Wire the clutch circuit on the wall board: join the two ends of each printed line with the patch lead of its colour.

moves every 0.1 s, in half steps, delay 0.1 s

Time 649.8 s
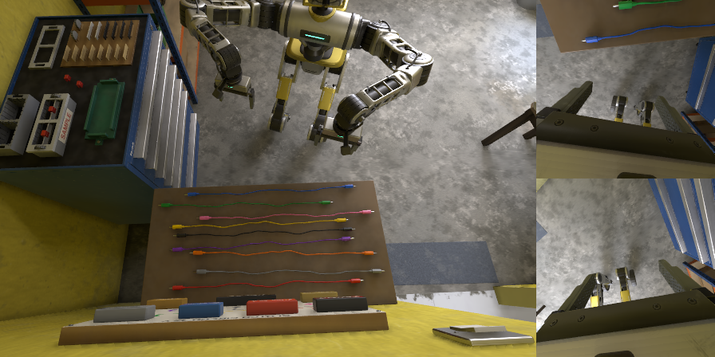C568 R470706408500600500404500529110e434663469 L555702358500600500404500529110e612658402

hold
R500498500 L500498500
R500490500e500490500 L500490500e500490500
R500478500e500478500 L500478500e500478500
R500470500e500468500 L500468500e500468500
R500462500e500462500 L500462500e500462500
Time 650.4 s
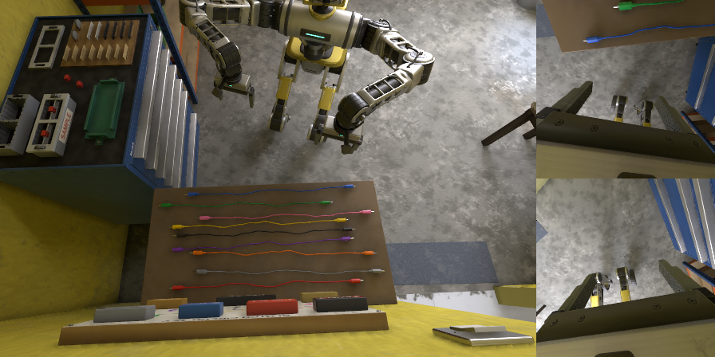C568 R470703408500600500404500529110e434659469 L555698358500600500404500529110e611654402

R500454500e500458500 L500454500e498456501
R500448500e502456499 L500448500e498456501
R500454500e500456500 L500454500e498458501
R500458500e500458500 L500460500e500460500
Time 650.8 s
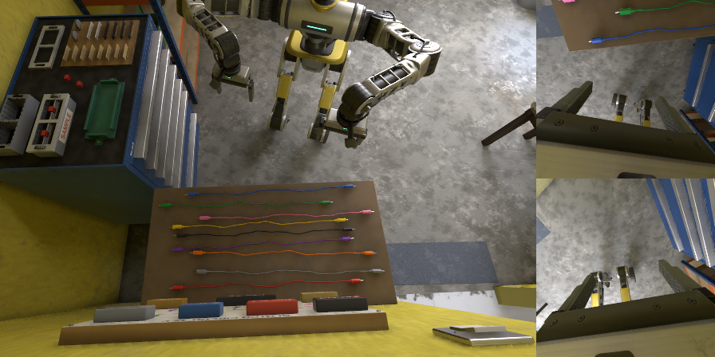C568 R470694408500600500404500529110e434652469 L555689358500600500404500529110e611647402

R500460500e500460500 L500460500e500460500
R500458500e500460500 L500458500e500460500
R500462500e500460500 L500462500e500460500
R500460500e500460500 L500460500e500460500
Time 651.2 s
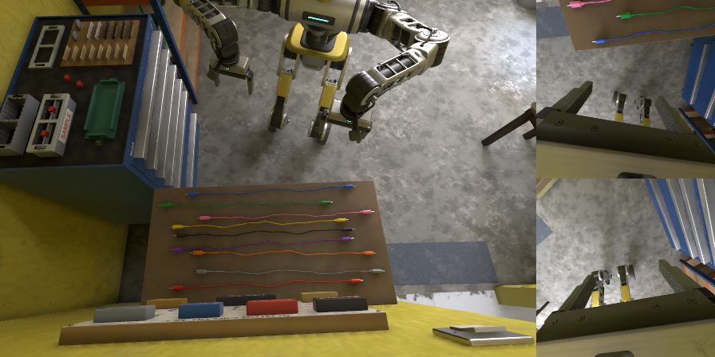C568 R470685408500600500404500529110e434643469 L555680358500600500404500529110e611638402

R500460500e500460500 L500460500e500460500
R500462500e500460500 L500462500e500460500
R500462500e500460500 L500462500e500460500
R500462500e500462500 L500462500e500460500
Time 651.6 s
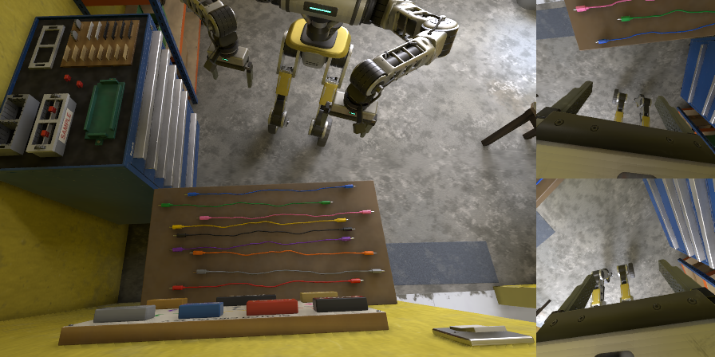C568 R470676408500600500404500529110e434634469 L555672358500600500404500529110e611629402

R500460500e500462500 L500460500e500462500
R500462500e500462500 L500462500e500462500
R500462500e500462500 L500462500e500462500
R500462500e500462500 L500462500e500462500
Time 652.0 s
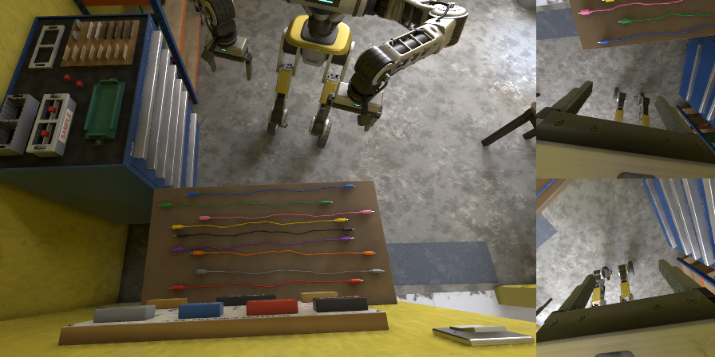C568 R470666408500600500404500529110e434623469 L555662358500600500404500529110e611618403

R500462500e500462500 L500462500e500462500
R500462500e500462500 L500462500e500462500
R500464500e500462500 L500464500e500462500
R500464500e500462500 L500464500e502464499
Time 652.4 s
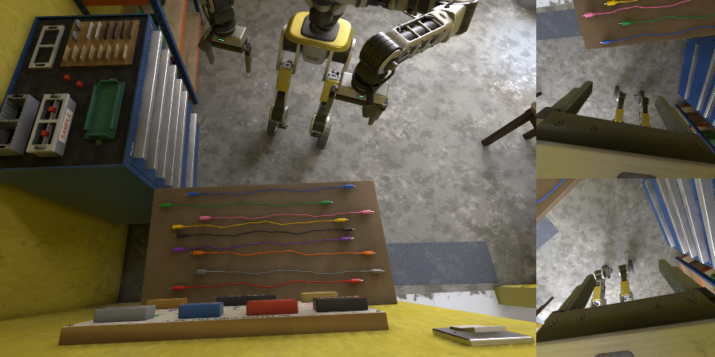C568 R470658408500600500404500529110e434615469 L555653358500600500404500529110e611610403

R500464500e500462500 L500464500e502462499
R500468500e498464501 L500468500e502462499
R500478500e498470501 L500476500e503468498
R500488500e498482501 L500488500e502482499
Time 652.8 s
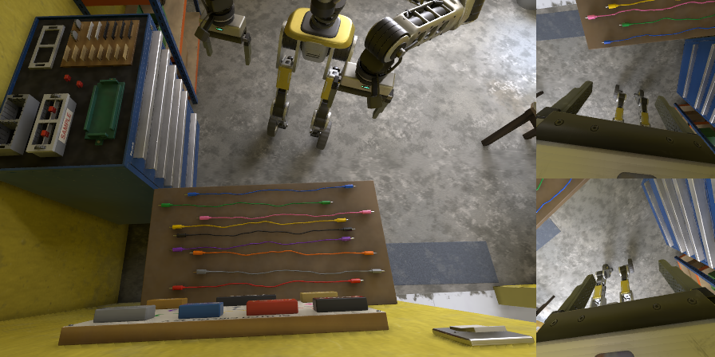C568 R470651408500600500404500529110e434609469 L555647358500600500404500529110e611604402

hold
hold
hold
hold
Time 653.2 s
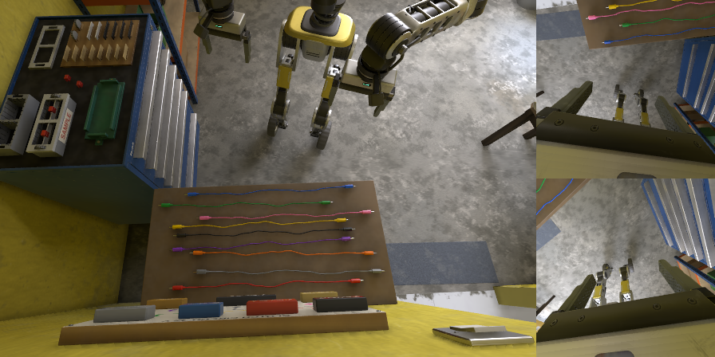C568 R470650408500600500404500529110e434607469 L555646358500600500404500529110e612602402

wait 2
L499498498498502501500
L498498494496506501500
L495498491493510501500
L493498491488514501500
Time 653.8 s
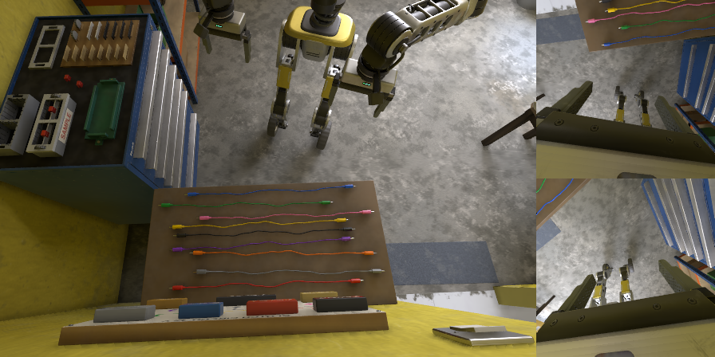C568 R470650408500600500404500529110e434607469 L555645358500600498405500532110e612602402

L490498487486520501500e505490506
L490496480484524502500e503486508
L486494478480528503500e505486506
L484492477476534501500e508486507
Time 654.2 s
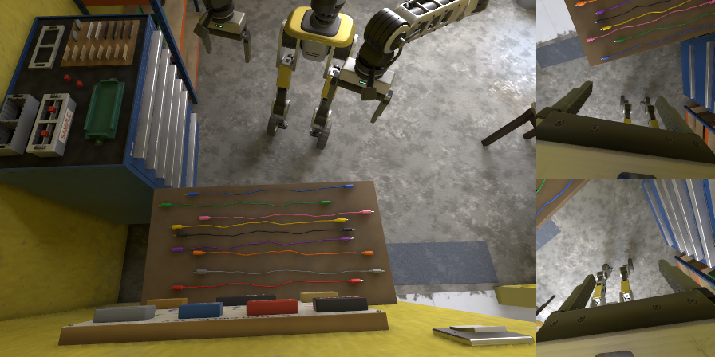C568 R470650408500600500404500529110e434607469 L552644353496599485413504549110e613599404

L482490476472538499500e509486508
L478488474470542498500e507484509
L475484474468548497500e509484511
L473480475465554494500e510482513
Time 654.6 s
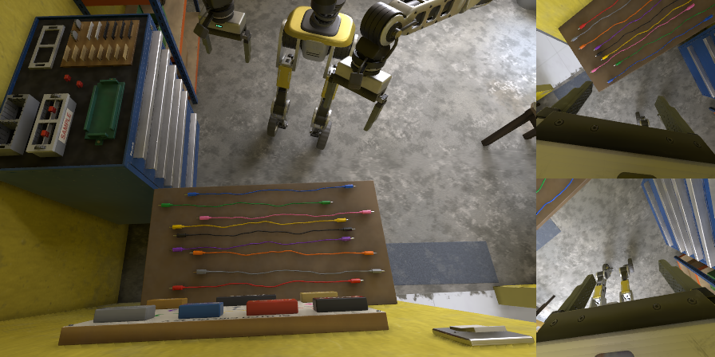C568 R470650408500600500404500529110e434607469 L548642349491594468429517569110e614597405

L470476478461558492500e513480513
L465474481457562488500e513480513
L462472487453566486500e512480516
L458468492451570482500e515478519
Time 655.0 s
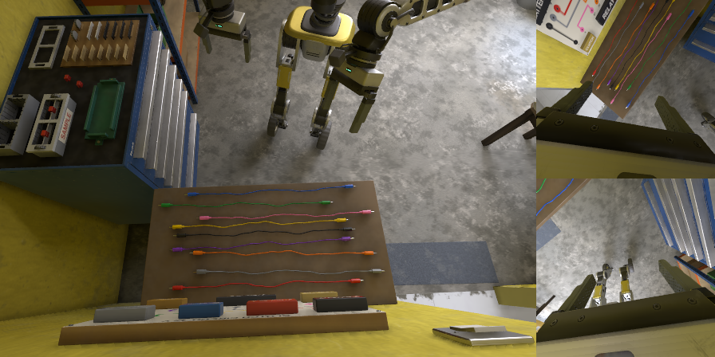C568 R470650408500600500404500529110e434607469 L540636344476580445473549583110e617592409

L454466500447574481500e516480518
L449464509442576477500e518482516
L446462519436578476500e518484516
L442460530433580476500e518486516
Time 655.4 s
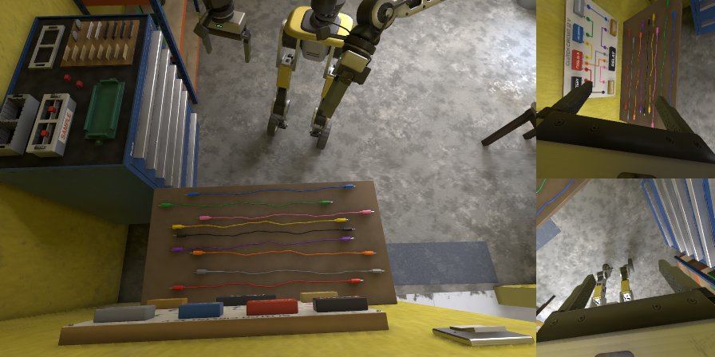C568 R470650408500600500404500529110e434607469 L530629345453559434527580554110e620587412

L441460541430580478500e519492511
L439462552428580482500e518498506
L442468563429576487500e517506502
L450476566434570490500
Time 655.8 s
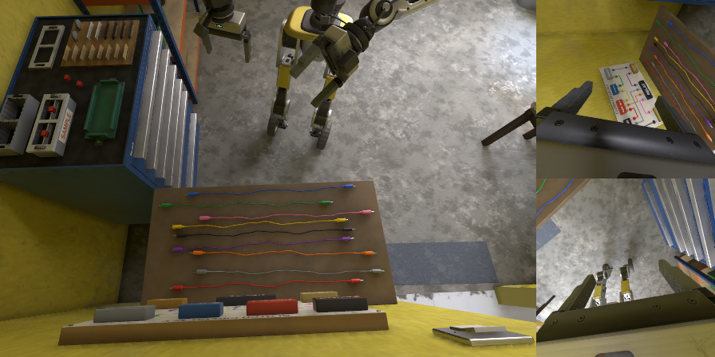C568 R470650408500600500404500529110e434607469 L518621354427538443551586491110e623586414

L460484569443564491500
L470492572445560492500
L480504572448558492500
L488518573451558490500e511522489
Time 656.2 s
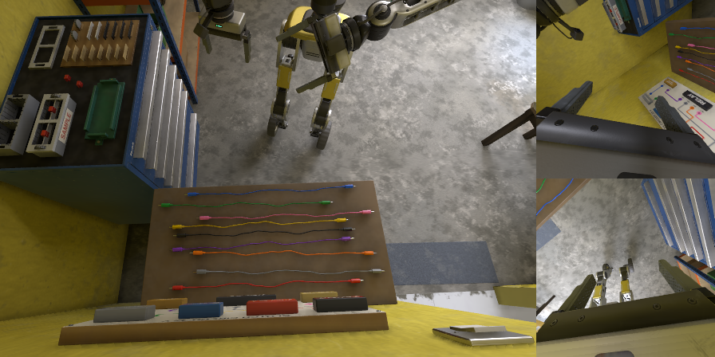C568 R470650408500600500404500529110e434607469 L510619372406524474535561429110e626590413

L498532572453556486500e511524489
L510544571455556482500e513522490
L521556570456556479500e511522491
L532568561454554477500e511522491
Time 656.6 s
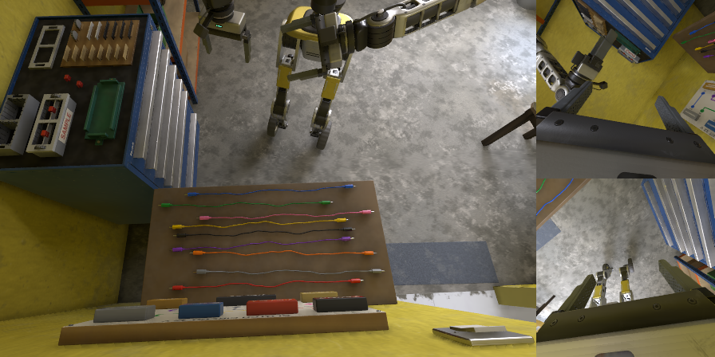C568 R470650408500600500404500529110e434607469 L511628387406533505505529405110e629595410

L542576554455552474500e509520493
L551582546457552470500e509518493
L559586537457550468500e511518494
L568586528457548465500e509516495
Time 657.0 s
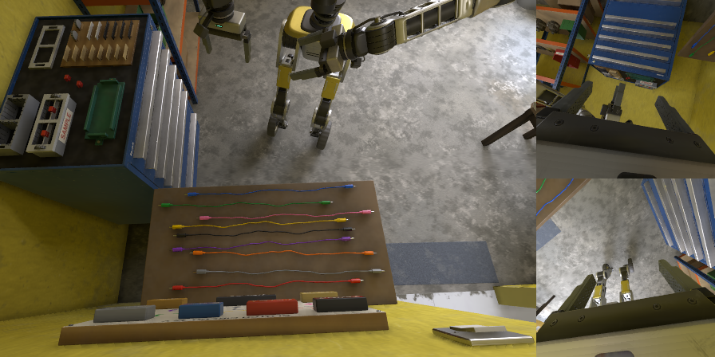C568 R470650408500600500404500529110e434607469 L520643397419554523475503403110e631599409

L575584518458544462500e509514498
L577578508458542462500e509512498
L578570500456542463500e507510499
L577560488456540463500e508506501
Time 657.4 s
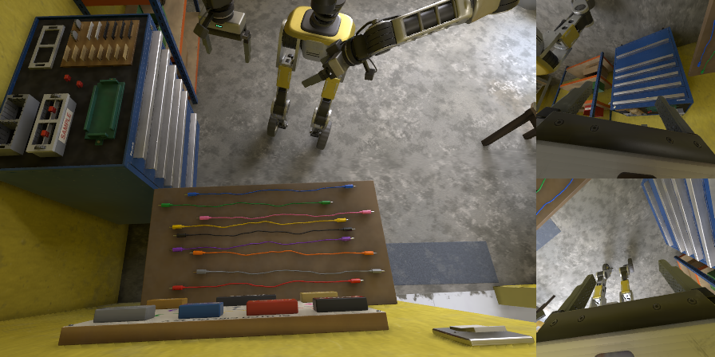C568 R470650408500600500404500529110e434607469 L536661400446581524442486419110e633602409

L575550482456536463500e506506501
L572540475457532465500e507504502
L567530468459530466500e507502502
L560518463458528469500e504502502
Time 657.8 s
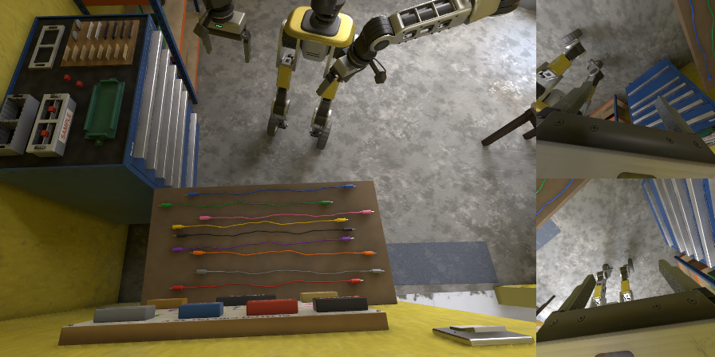C568 R470650408500600500404500529110e434607469 L553671396475597506419482443110e635604409

L553508461458524469500e506502501
L549500459459520471500e504500502
L541492458460518475500e507502502
L536486459463518478500e507504502
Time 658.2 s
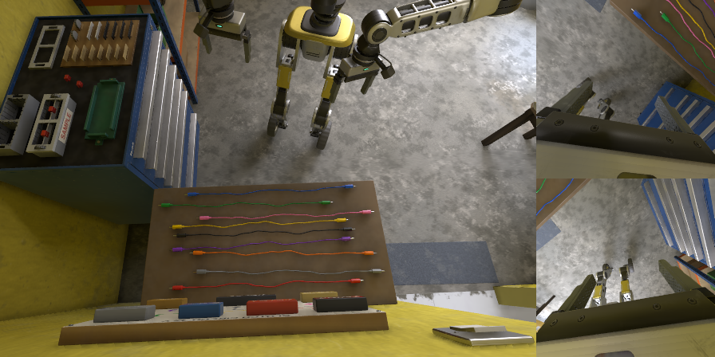C568 R470650408500600500404500529110e434607469 L564673388495598478408488464110e636604409

L531480461464514480500e504502502
L526476465466512483500e502500503
L521474468469510483500e504500502
L518474471472508486500e503502500
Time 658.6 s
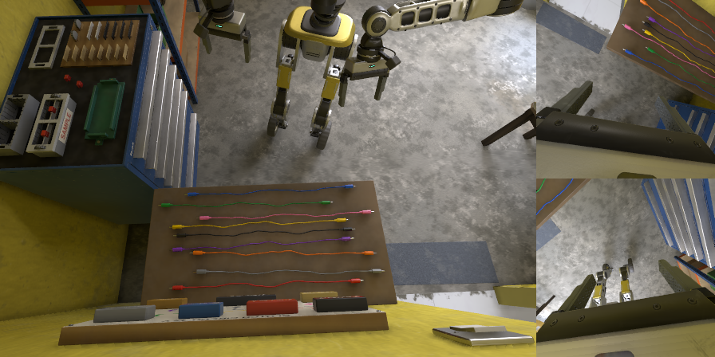C568 R470650408500600500404500529110e434607469 L571668380505589454403493477110e638605410

L513476475474506490500e503502500
L511476479477506490500e503500500
L508478484481504492500e503500500
L507480487482504494500e501502502
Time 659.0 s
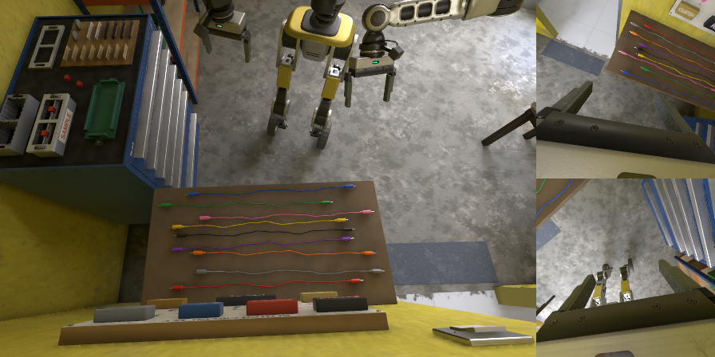C568 R470650408500600500404500529110e434607469 L574663374510578438402498482110e639605410

L505484491486504495500e501502502
L504486492490502497500e501500502
L502490493493500498500
hold
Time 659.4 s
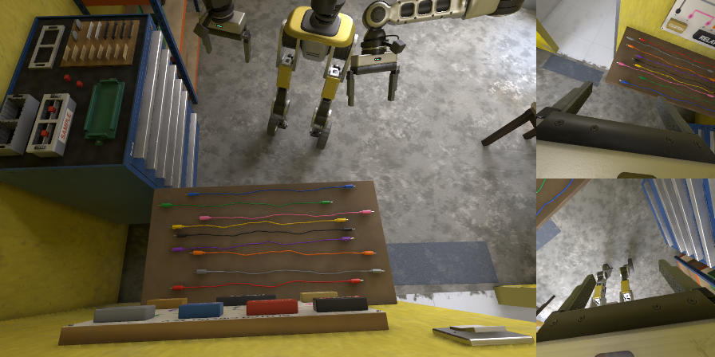C568 R470650408500600500404500529110e434607469 L575659372511571430401500484110e639605411

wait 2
R499500498
R499502496498498501500
R497506490494496502500
R498510484488494504500
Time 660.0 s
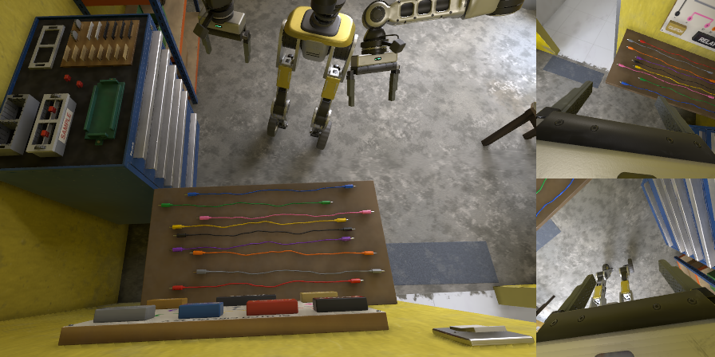C568 R470650408500600499404500529110e434607469 L575659372511571430401500484110e639605411

R497512477485490507500
R498512471483486508500e501496502
R497514464480484510500e501494502
R499512460474480512500e500498503
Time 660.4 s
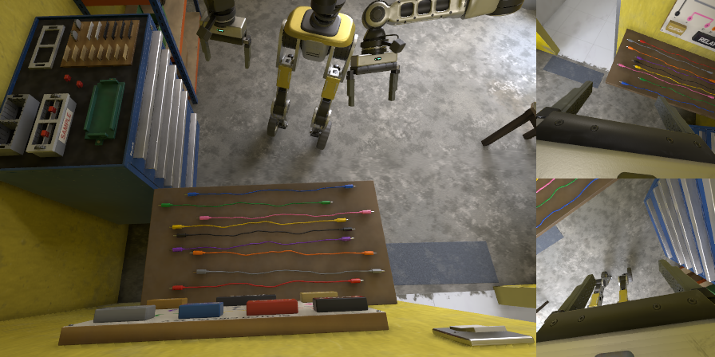C568 R470653403496599489402498522110e434607470 L575659372511571430401500484110e639605411

R501512456471476512500e498502501
R503510452468470515500e498500504
R508510448466466519500e497504502
R515504448465460520500e497504502
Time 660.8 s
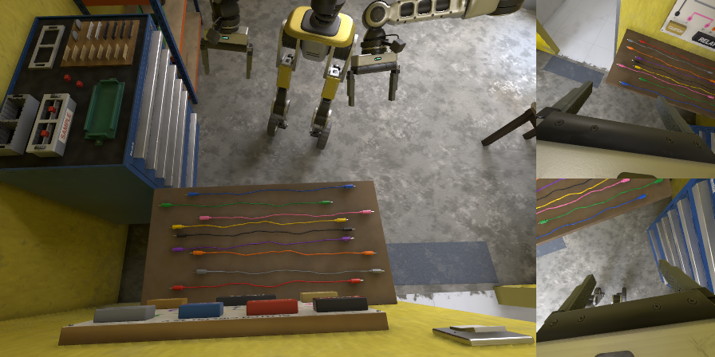C568 R470655393490594467400491505110e434607470 L575659372511571430401500484110e639605411

R526500449463454521500e498500504
R539496452462448522500e498500504
R552492459460442524500e496502505
R559488469459440522500e495504509
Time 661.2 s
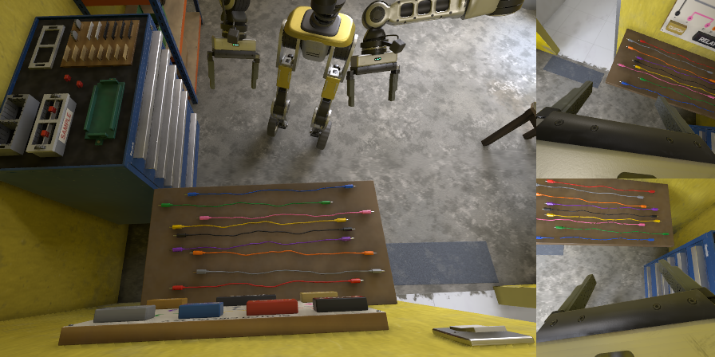C568 R476656382493580440407473476110e433607470 L575659372511571430401500484110e639605411

R558482480459444516500e489504519
R549476492461450508500e484508528
R542470505462456499500e479510539
R540468519462456494500e480514543
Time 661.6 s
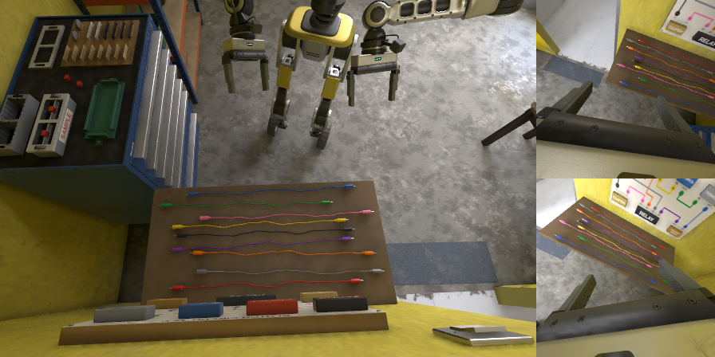C568 R488652378514558420427451452110e431608474 L575659372511571430401500484110e639605411

R547468534465452494500e480516546
R559464543459444506500e484510541
R573458545448434528500
R580458544440430549500
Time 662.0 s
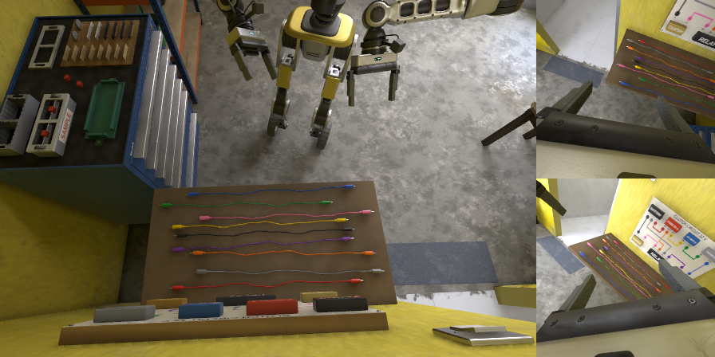C568 R500644386549531419451432445110e427611484 L575659372511571430401500484110e639605411

R581464546431432561500
R577478554428432564500
R568498561429432565500
R557514567430432567500e504498489
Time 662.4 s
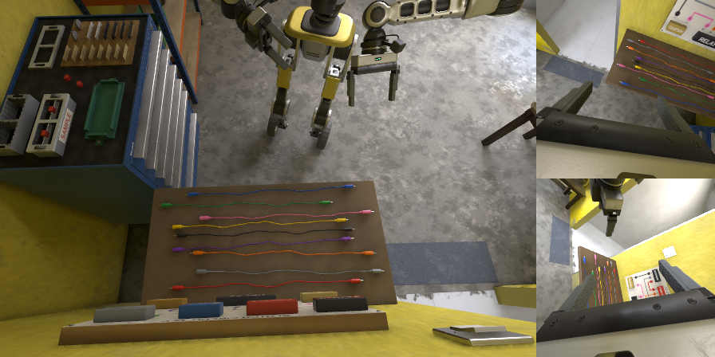C568 R515637395573522435505404473110e427610483 L575659372511571430401500484110e639605411

R546530568430432567500
R529546566432432568500
R514556560434432569500
R498564552439432568500e504498489
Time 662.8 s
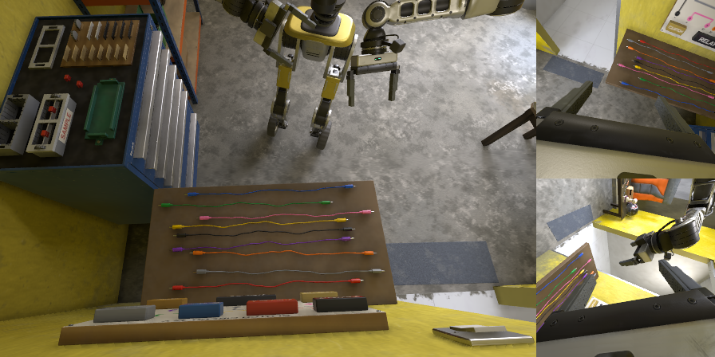C568 R525645411585539466552428546110e429608480 L575659372511571430401500484110e639605411

R479566542442434568500e503504490
R462568529446436567500e503500490
R451566518449438568500e504496489
R441560505453440567500e504496489
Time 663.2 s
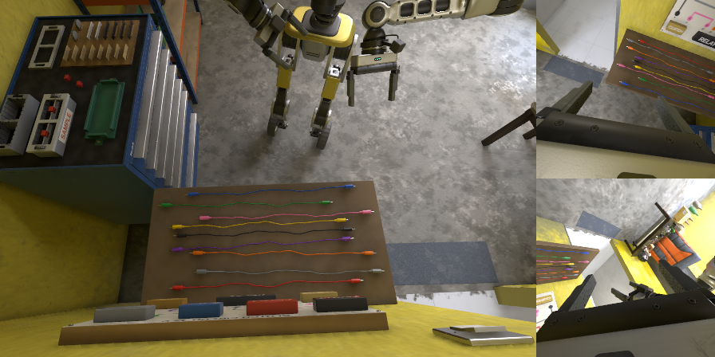C568 R521658419573565481543477587110e429609479 L575659372511571430401500484110e639605411

R432550494458444566500e505496491
R427540484462448565500e505494491
R423528476464452564500e505494491
R422516472468456563500e504494492
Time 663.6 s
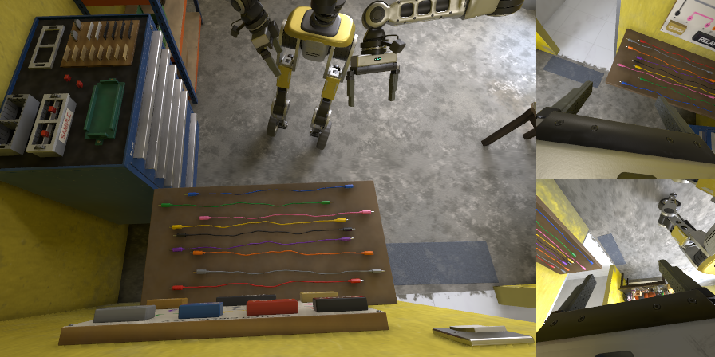C568 R507669418543588480502521598110e430608477 L575659372511571430401500484110e639605411

R424508468471460561500e505496491
R426498464474466558500e505498491
R431488463477470556500e505494494
R434482468481474553500e505496494
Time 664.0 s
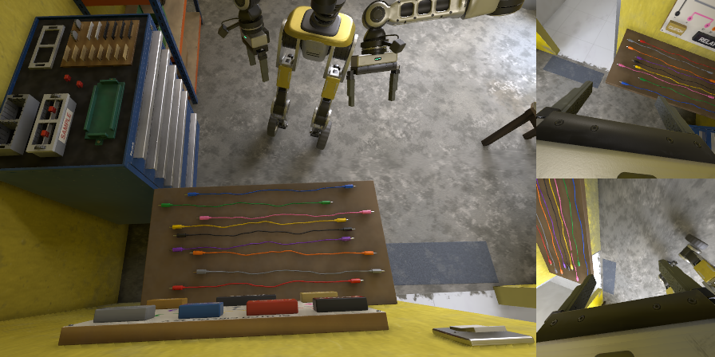C568 R490671411508594467460534585110e431608475 L575659372511571430401500484110e639605411

R439478477486480551500e504496495
R442478484490484549500e504496495
R447476491490488546500e503494498
R452476497492492542500e503494498
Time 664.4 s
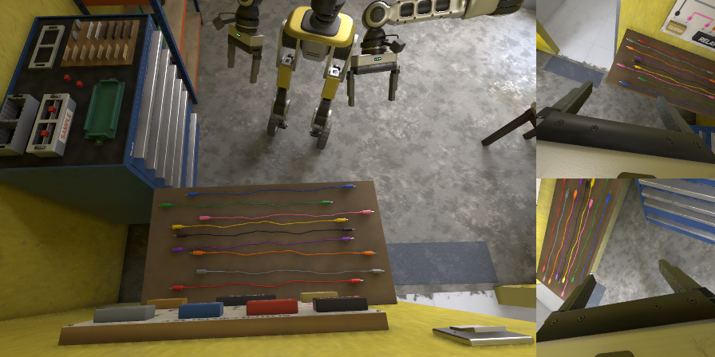C568 R475666405477586454433520572110e432606474 L575659372511571430401500484110e639605411

R460476501495494536500e503496498
R466478501496496531500
R474482502496498524500
R481486502496498518500
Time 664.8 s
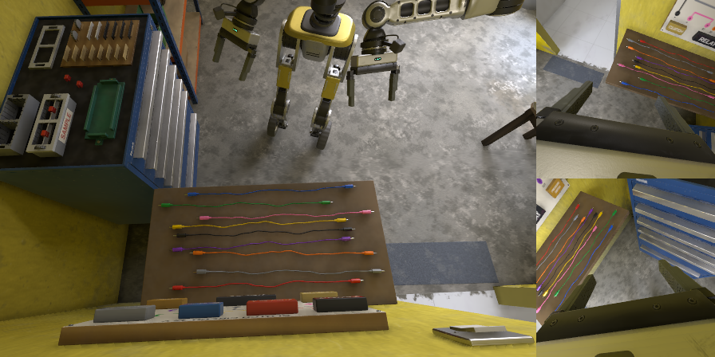C568 R467661405458575449427505568110e432605474 L575659372511571430401500484110e639605411

R487490500499500511500
R494494499501500507500
hold
hold
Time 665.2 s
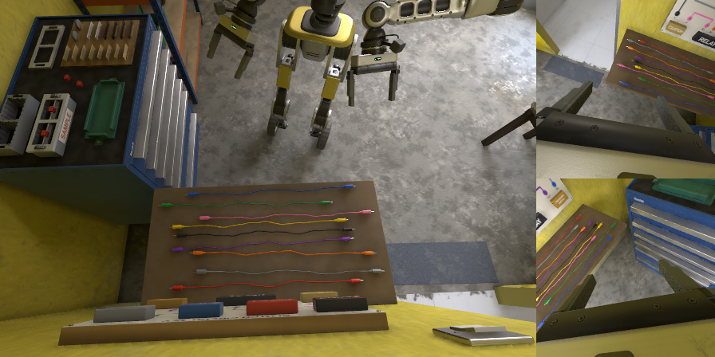C568 R465659405452571448426500567110e433604474 L575659372511571430401500484110e639605411

hold
B503500497
B511500490
B521500479
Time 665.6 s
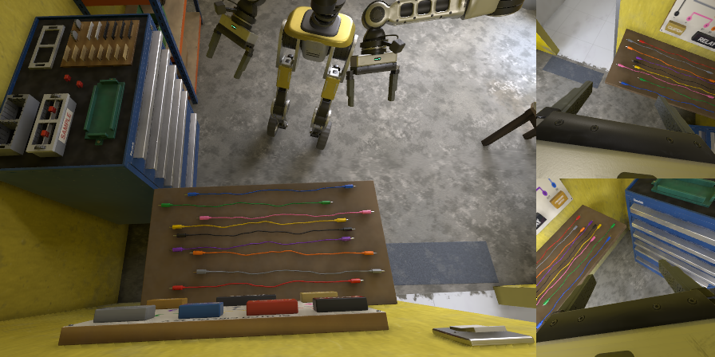C568 R464659405452571448427500568110e433604474 L574659372511571430401500485110e639605410

R496502498 B532499469
L496502498 B542498459
R497502500 B550498452
B557497445
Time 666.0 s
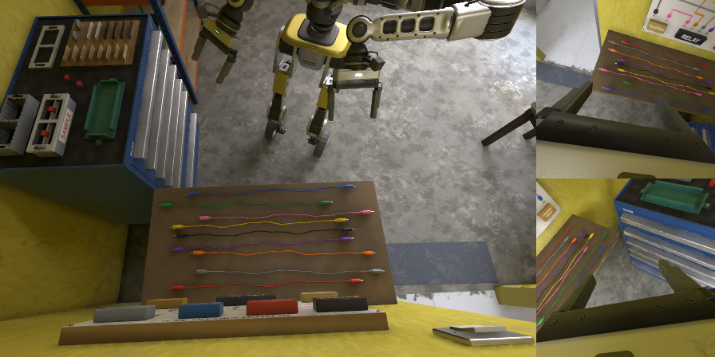C568 R447659400446571455436500576110e424605472 L551659353502571429400500497110e620605382

L499500498 B562497440
B565496436
L497500500500502500500 B566496435
R498500501 B566496435
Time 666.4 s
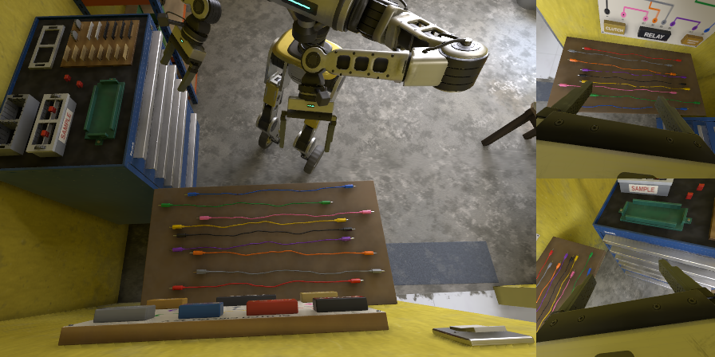C568 R419659396438571466451500587110e411605471 L513659330488571430401500516110e586605346

B564496437
B561496441
B555497446
B548498453
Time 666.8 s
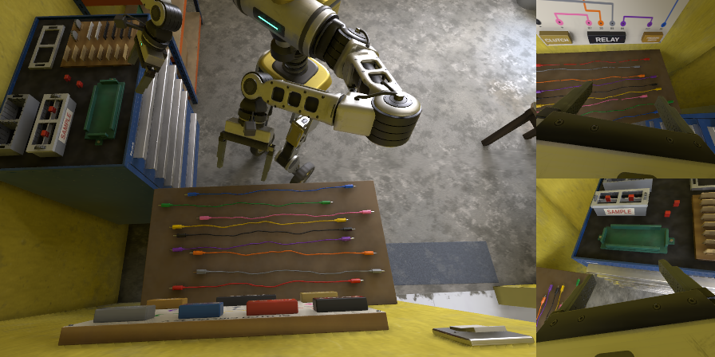C568 R395659397434571476466500594110e401605472 L477659316477571433405500532110e557605323

B540499461
L503498500 B531499470
B520499480
R503498500 L504498502 B510500490
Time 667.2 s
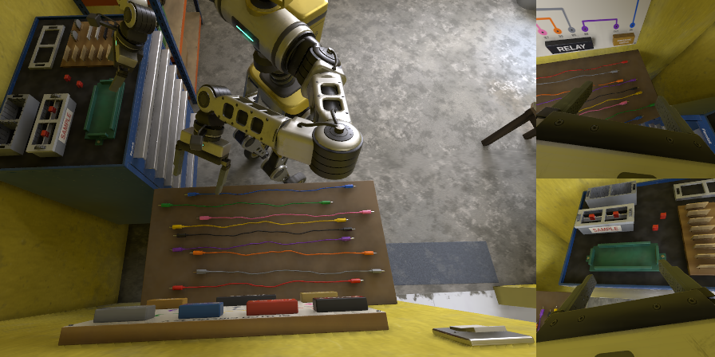C568 R379659400431571484477500597110e391605475 L451659310470571436410500543110e526605306

R504498499 L506498501 B503500501
B503500512
B507500523
L499500498500498500500 B511501533
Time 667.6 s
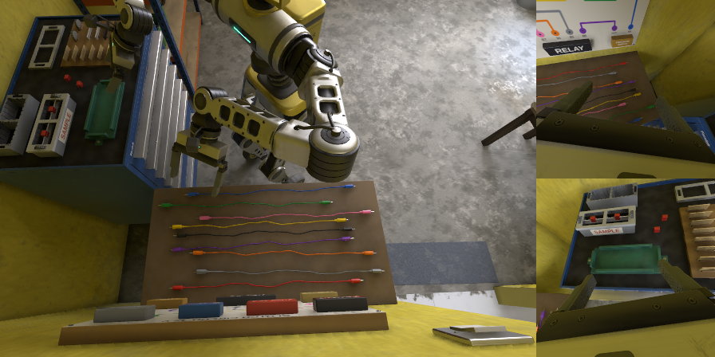C568 R379659396431571483475500597110e390604472 L453659308471571436409500541110e527605305

R499502496 B514501543
L502500499 B517501552
B520501560
R499500498 L502502499 B522501566
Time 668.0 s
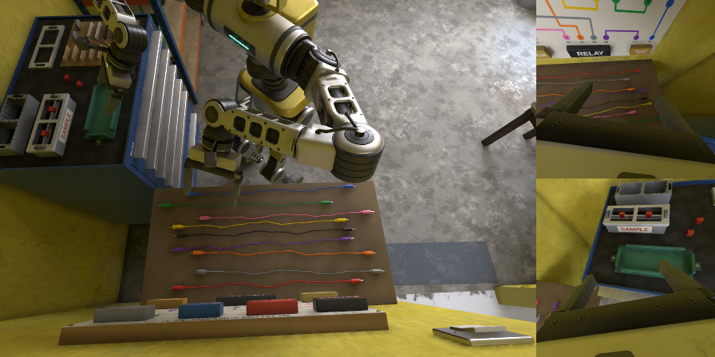C568 R379659374435571473462500592110e381604453 L465659298480571432404500527110e538605305

B523501571
B524502575
B525502578
B526502579
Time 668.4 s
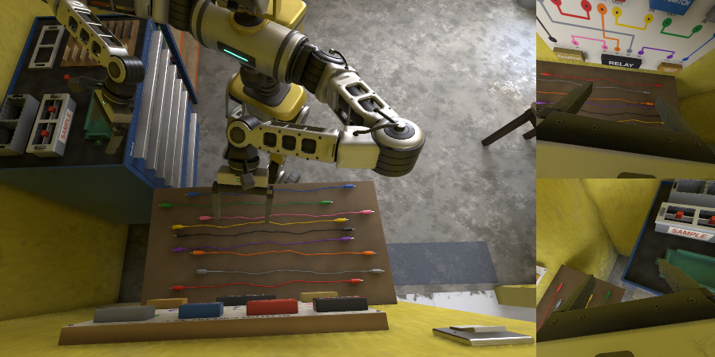C568 R386659341442571460443500582110e371604419 L487659285496571429400500506110e556605308

B526502579
B525502576
B523502573
B521501568
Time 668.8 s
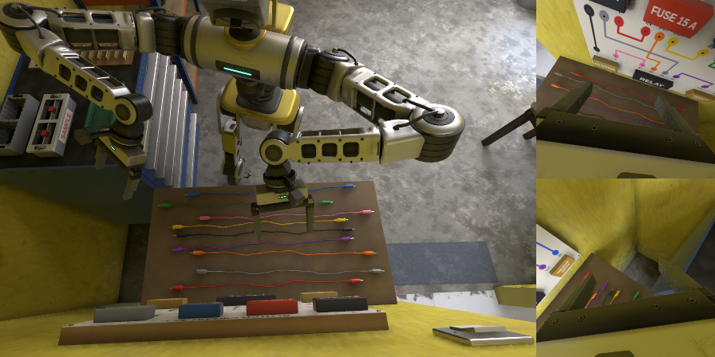C568 R404659304454571446423500564110e369604371 L516659276514571431402500480110e579605318

B520501562
B518501555
B515501546
B512500537
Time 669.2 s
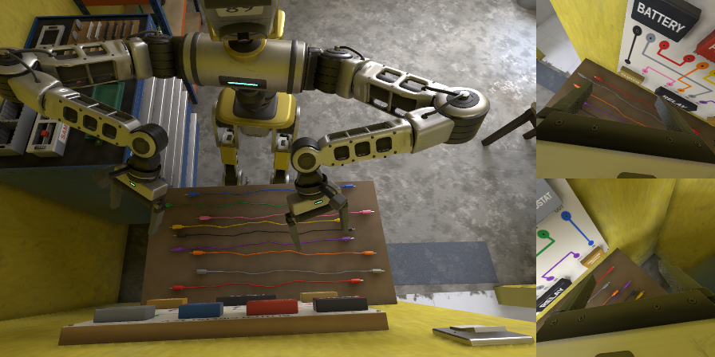C568 R419659285463571440414500552110e373604349 L534659275525571434406500465110e588605325

L498498501 B508500527
R497500502 B505500516
R497500502 L497500500
hold
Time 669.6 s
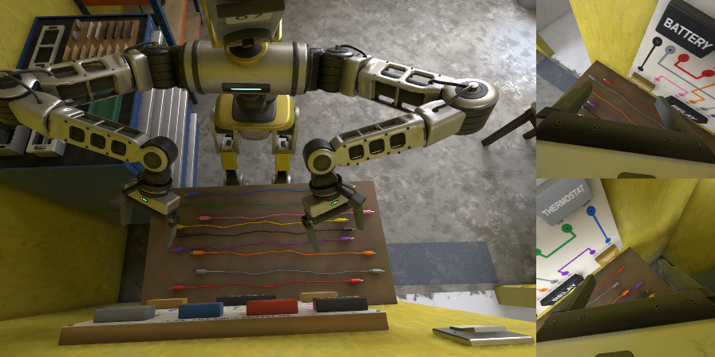C568 R426659278468571437411500545110e377604335 L542659275529571436409500458110e593605330

hold
hold
L500500500
hold
hold
